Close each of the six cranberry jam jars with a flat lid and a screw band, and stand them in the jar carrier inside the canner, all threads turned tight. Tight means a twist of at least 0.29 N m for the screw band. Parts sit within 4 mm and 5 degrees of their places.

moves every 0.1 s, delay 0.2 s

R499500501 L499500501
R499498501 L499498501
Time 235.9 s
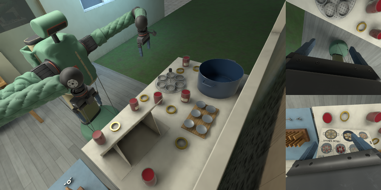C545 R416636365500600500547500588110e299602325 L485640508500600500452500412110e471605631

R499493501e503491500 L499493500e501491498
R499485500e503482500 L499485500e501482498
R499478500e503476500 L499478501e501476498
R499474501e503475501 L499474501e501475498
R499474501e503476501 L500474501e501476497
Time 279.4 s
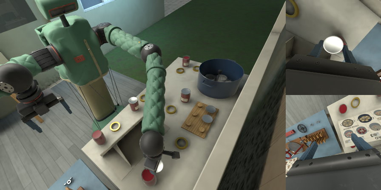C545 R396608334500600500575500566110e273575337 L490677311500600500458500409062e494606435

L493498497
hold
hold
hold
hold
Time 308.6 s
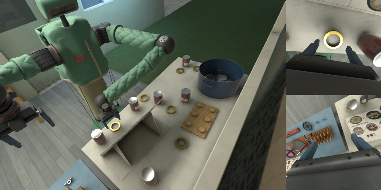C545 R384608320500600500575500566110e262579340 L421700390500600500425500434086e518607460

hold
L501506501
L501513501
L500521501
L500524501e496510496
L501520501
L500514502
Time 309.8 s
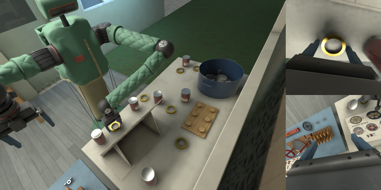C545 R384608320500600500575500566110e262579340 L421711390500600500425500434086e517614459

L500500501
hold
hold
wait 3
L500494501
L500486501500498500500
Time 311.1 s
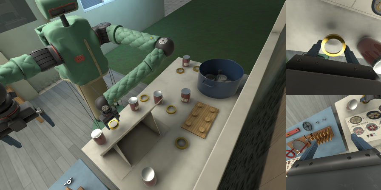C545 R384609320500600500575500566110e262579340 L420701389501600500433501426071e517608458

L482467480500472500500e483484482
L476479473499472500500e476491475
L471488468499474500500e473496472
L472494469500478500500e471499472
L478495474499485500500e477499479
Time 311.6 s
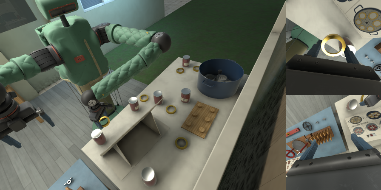C545 R384608320500600500575500566110e262579340 L412679378501600500479501402071e510598450

L484497483499491501500e484500486
L491498491499495500500
L496500497
L499500500
hold
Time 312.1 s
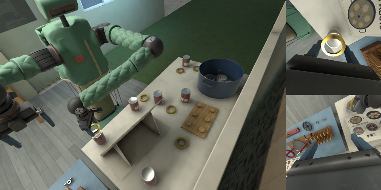C545 R384609320500600500575500566110e263579340 L401677366501600500505500400071e500598440

hold
hold
L500505501500500501500
L500510501
L500516502
L500519502
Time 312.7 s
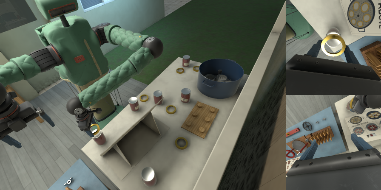C545 R384608320500600500575500566110e262579341 L401678365500600500505500400071e499599439

L500517501
L500511501
L500509502
L500508502500504500500
L500507501500523500500e499500499
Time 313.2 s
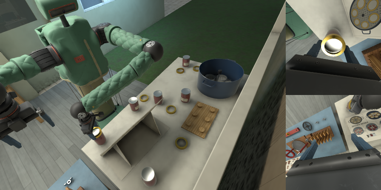C545 R384609320500600500575500566110e262579340 L401685365500600500506500400071e499604439

L500505501500544500500e499499499
L500505501500555500500e499500499
L501505501500557500500e500500500
L501505501500556500500e499500499
Re503498499 L501505501500556500500e498499499
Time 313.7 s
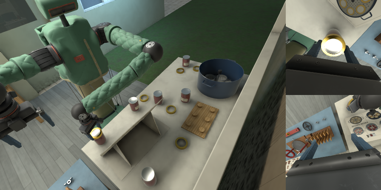C545 R384608320500600500575500566110e262579340 L401688366500600500454500411071e499604438

L500505501500557500500e499499499
Re502502499 L500505501500557500500e498500497
L500505501500557500500e499500499
Re502498500 L501505501500556500500e498500499
L500505501500557500500e499499499
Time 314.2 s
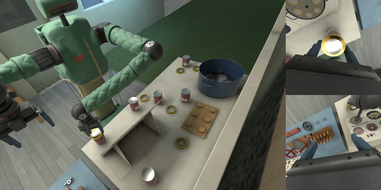C545 R384608320500600500575500566110e262579340 L401688366500600500400500495071e498603438

Re503504498 L500505501500556500500e497500499
L500505501500557500500e499499499
L500505501500556500500e500501500
L500505501500558500500e497500498
Re503502499 L500505501500558500500e499501499
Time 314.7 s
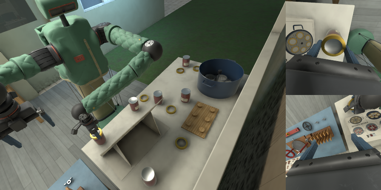C545 R384609320500600500575500566110e262579340 L401688366500600500444500583071e498602438

L500505501500549500500e499501499
L500504501499528500500
L500504502500510500500
L500504502500502500500
hold
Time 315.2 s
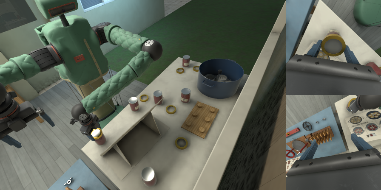C545 R384608320500600500575500566110e262579340 L401688365501600500526500597071e498601438

L500502502500499500500
L500496502500497500500
R501501503501500500500 L501487502500490500500
R503506507504501499500 L503477502499474500500
R507514514509502497500 L505472503499459500500e503481504
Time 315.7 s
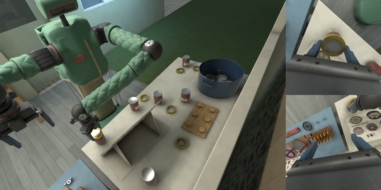C545 R384609320500600500575500566110e262579340 L401688365501600500528500596071e498602438

R512526523519503495500 L507471503500451500500e504480505
R516535529529506493500 L508473503500446500500e505482506
R518537532536511493500 L509478502500445500500e505484506
R518535533539516494500 L509480503500445500500e506485507
R518532532540519496500 L509480504500444500500e505483507
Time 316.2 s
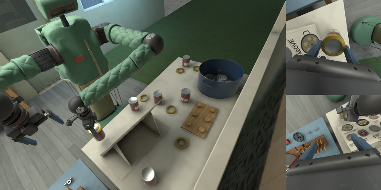C545 R388619328506596527578478559110e263584339 L404675366501600500455500589071e501593441

R518530530540522499500 L509480504499444500500e504481507
R518530527539524503500 L509481504499444500500e504483507
R518529524537524506500 L509480503500445500500e504483507
R518531524536525509500 L509481503500445501500e503482507
R520535525536527511500 L509480503500444500500e503480508
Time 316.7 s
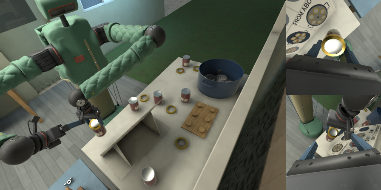C545 R398636344528556577589454501110e262597338 L409665368501600500400501507071e504585445

R521537526532526513500 L509480504500445500500e502479508
R523539528528522514500 L509479504499445500500e501475509
R526531531518514509500 L510478504499446500500e501475510
R527520534509508505500 L511478504500449500500e501476510
R526509533 L510479503500457500500e500478509
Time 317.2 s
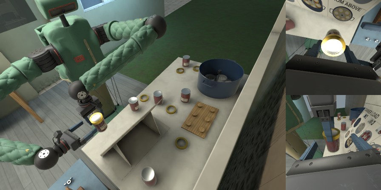C545 R408654358557517580582492443110e259608339 L413655369500600500443500418071e506573450

R523503529500501500482 L508481503500466500500e500481508
R516502520500500500500 L507486503500477500500e500486507
R509501513 L505490502500486500500
R504501506 L502495502
hold
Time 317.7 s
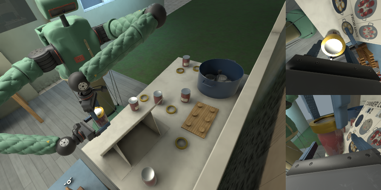C545 R420659373562514577578500438104e268611336 L418645370499600500512500401071e506563456

L500499502499500500500
hold
hold
hold
R500500501500500500488
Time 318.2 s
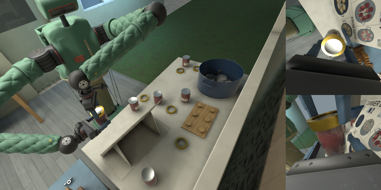C545 R421659374562514577578500438092e269612335 L419643370499600500517500402071e507562457

hold
hold
hold
R501500501499500500484
hold
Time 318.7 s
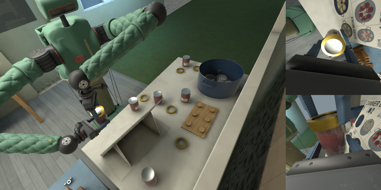C545 R421659374562514577578500438080e269612335 L419643370499600500517500401071e507562457

R500500502500500500500
hold
R500500502500500500495 L500500501500506500500
L500500501500527499500
L500500501500547499500e503514496
L501500501500555500500
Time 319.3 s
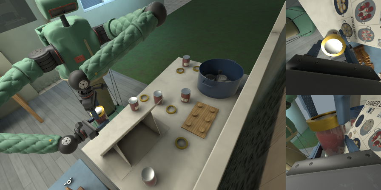C545 R421659374562514577578500438068e269612335 L419643370499600500516500401071e507562456

L500500501500555500500e503514497
L500500502500557500500
L500500501500557499500
L500500501500557500500e502514497
L501500501500557500500
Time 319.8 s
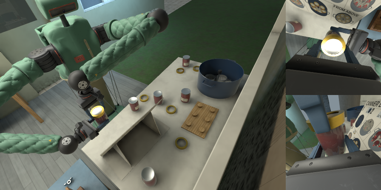C545 R422659374562513577578500437067e269612335 L419644370500600500435500424071e509570455

L500500502499557500500e502512498
L500500502499556500500
L500500501500556500500e501511498
L500500501500557500500
L500500501499557499500e501511498
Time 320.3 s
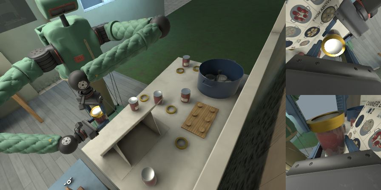C545 R421659374562514577578500438067e269612335 L419644370500600500402500518071e511578455

L500500501499558500500e500508498
L500500501499557500500
L500500501499556500500
L500500501499555500500e500508498
L500500501499555500500
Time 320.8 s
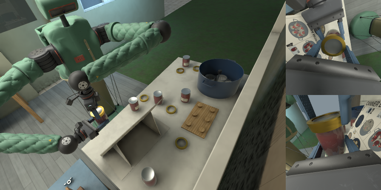C545 R421659374562514577578500437067e268612335 L419644370500600500478499597071e512585454

L500500501499557500500e499506498
L500500501499557500500
L500500501499556500500e500506499
L500500502499556500500
L500500502499556500500
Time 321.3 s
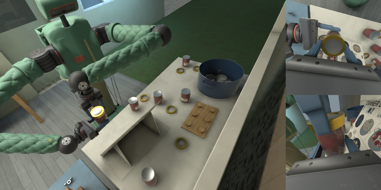C545 R421659374562514577578500437067e268612335 L419644370500600501572500569071e513590454

L500500502500550500500e499505498
R499500502500498500506 L500500501500532501500
R499500502500497500504
R500500502
hold
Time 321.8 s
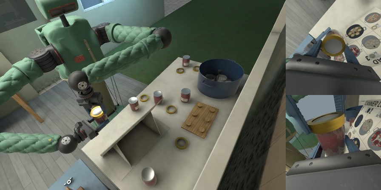C545 R422659374563514576577500436068e268612335 L419644370500600500600500490071e513593453

hold
hold
R500500502499498500540
R500500502499498500540
R500500502500499500540
R500500502500499500535
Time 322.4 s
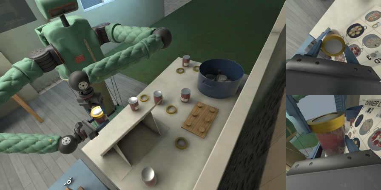C545 R422659374563514577577500437067e268612335 L419644370499600500599501490071e513593454

hold
hold
R498501500 L502498503
R494501494 L508497505500498500500
R487500486e491497504 L518496509500496500500
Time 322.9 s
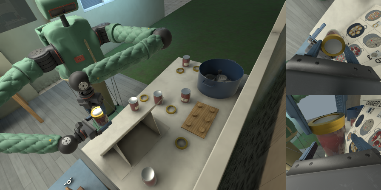C545 R421659374562514577578500437110e269612335 L419645370499600500599501488071e513593454

R476500474e482495508 L534494516500492500500
R467500468e477494511 L548492521500488500500
R464500472 L556491525500484500500
R466499479 L561490527500481499500e532495550
R475500489 L561490527500479500500e530493553
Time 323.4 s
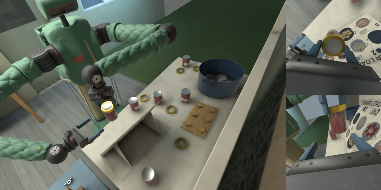C545 R412659363562514577578500437110e261610339 L432643376499600500600501499071e521592465

R485500495 L562490526500477500500e526493552
R494501499 L563490527500475500500e524494554
L562490527500474500500e520495552
L561490527500473500500e517496551
L561491527500472499500e515497551
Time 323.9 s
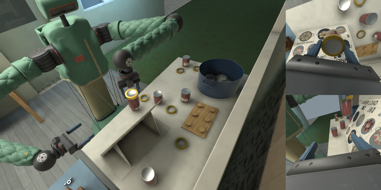C545 R401659356562514577578500437110e252610343 L468637393499600500590501543071e537590494

R499500501 L563493527500471499500e512498549
L562496526500471500500e510500548
R500500501 L563500527500470500500e508501547
L561503527500471500500e506503544
L563505527500470500500e504504541
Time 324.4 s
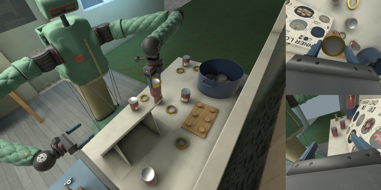C545 R401659356562514577578500437110e252610343 L501634407499600500556501583071e544590523

L561507527500471500500e502503536
L562507527500470499500e501503534
L560506526500471499500e500504530
L562506527500472500500e500506528
L562506527500473500500e499504525
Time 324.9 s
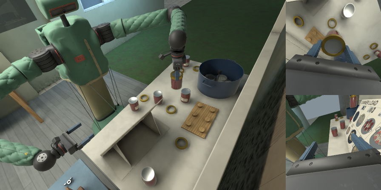C545 R401659356562514577578500437110e252610343 L530637421500600500509500600071e545592546

L562506527500474500500e498501523
L561508527500475499500e498504519
L561505526500476499500e499504513
L560505525500478500500e499502510
L559507525500481500500e499501507
